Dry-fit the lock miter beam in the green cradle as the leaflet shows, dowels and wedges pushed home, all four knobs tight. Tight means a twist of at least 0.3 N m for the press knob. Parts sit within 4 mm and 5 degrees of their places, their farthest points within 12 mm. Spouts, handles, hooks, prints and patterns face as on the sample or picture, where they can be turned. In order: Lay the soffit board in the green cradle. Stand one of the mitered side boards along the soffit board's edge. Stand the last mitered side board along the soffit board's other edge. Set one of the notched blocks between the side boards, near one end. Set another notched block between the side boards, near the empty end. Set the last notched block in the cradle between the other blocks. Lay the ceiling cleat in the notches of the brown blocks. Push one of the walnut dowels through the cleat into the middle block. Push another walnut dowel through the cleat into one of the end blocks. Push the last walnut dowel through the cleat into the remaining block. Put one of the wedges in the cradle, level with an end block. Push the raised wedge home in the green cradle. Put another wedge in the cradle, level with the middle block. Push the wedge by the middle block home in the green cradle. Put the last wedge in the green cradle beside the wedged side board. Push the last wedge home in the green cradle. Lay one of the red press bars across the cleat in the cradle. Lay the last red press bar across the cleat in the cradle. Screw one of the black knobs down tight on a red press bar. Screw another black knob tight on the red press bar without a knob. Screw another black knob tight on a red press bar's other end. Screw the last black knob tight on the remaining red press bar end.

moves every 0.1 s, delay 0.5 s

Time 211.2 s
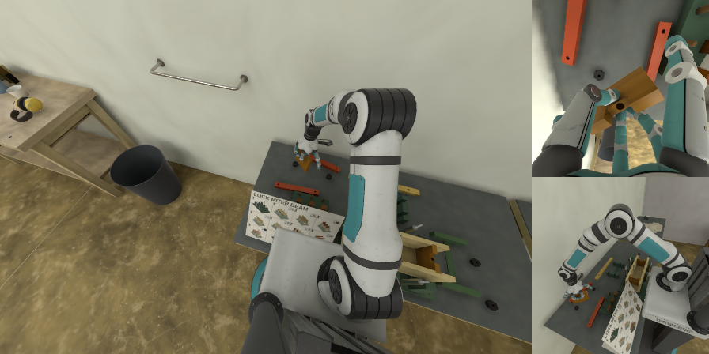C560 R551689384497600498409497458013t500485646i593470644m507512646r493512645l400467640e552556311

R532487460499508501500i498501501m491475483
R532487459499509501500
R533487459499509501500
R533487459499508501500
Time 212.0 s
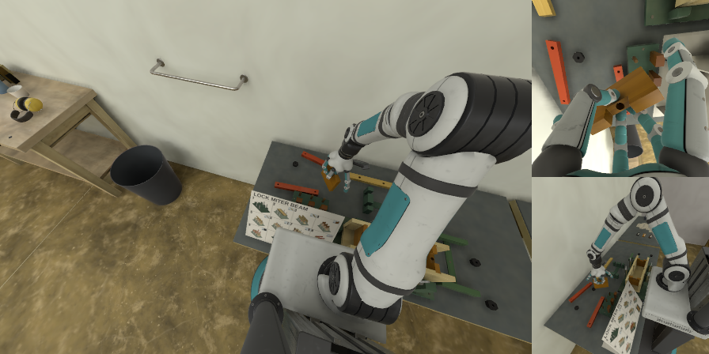C560 R577679352494600498402494481013t500485646i590471645m507512646r493512645l400467640e563539287

R533487459499508501500m492475483r507477485
R532488459499509500500
R533489459499509500500
R533489459499508501500
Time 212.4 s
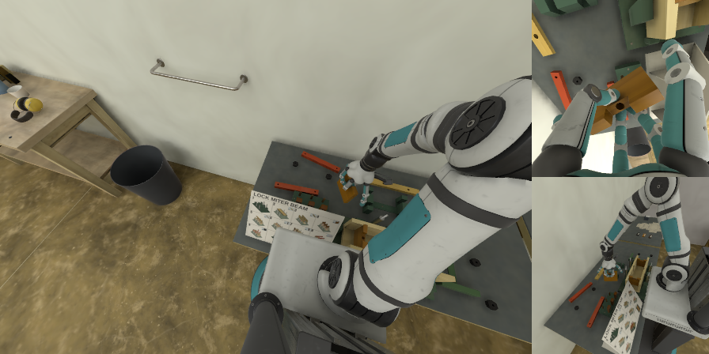C560 R590674336492600498400492494013t500485646i589471645m507512646r492512645l400467640e565534275

R533490459499508501500
R533492459499509501500
R533494459499509500500t500529478m493475483r506477485
R534496459499508500500
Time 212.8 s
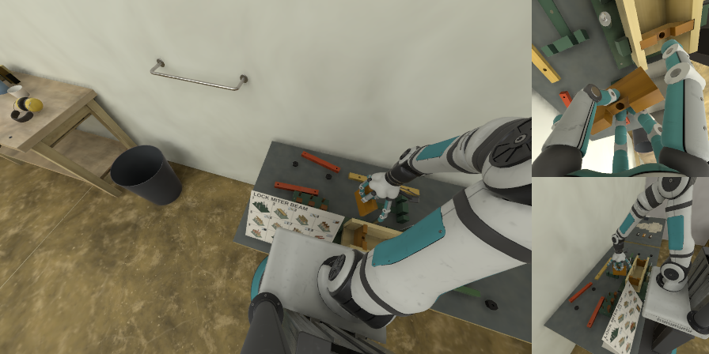C560 R604669319491600499401491507013t500485646i589471645m507512646r492512645l400467640e566532265

R533500459499508501500
R532506460499507501500
R528516467499505500500
R522524475
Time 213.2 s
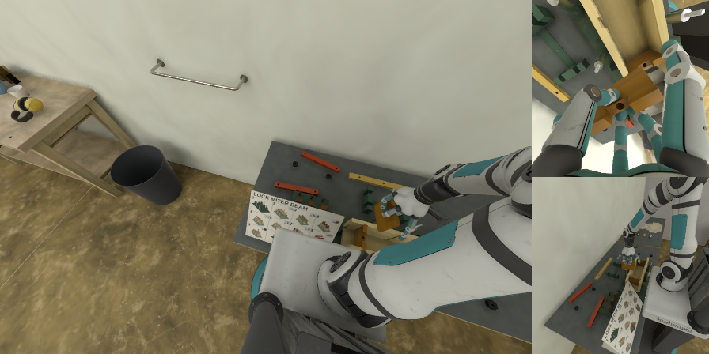C560 R618666301488599500403489520013t500485646i589471645m507512646r492512645l400467640e568531259

R513524486499501500500m494475484
R505518494
R500509499500500499500
R499503500r505477486
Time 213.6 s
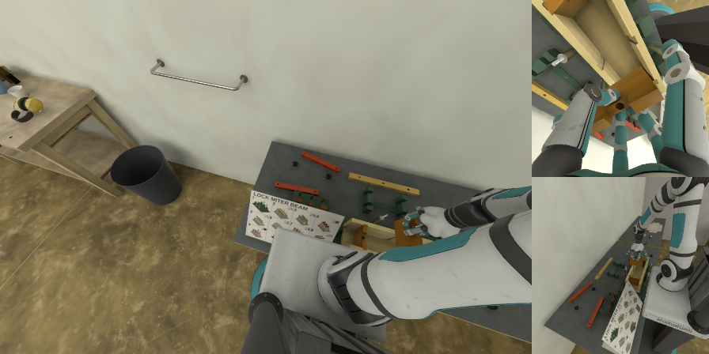C560 R631667285487599501406487530013t500485646i589471645m507512646r492512645l400467640e575533257

hold
hold
hold
Rm495475484r504477486
